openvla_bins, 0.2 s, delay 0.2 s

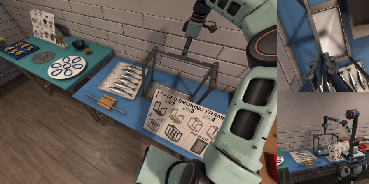R 271 -222 632, -1 61 79, -46 70 -55, 6. Base. Head 27 53. Camera 731, 0 -61 -79

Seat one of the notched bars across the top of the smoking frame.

128 128 128 128 128 128 0 128 128 128 128 128
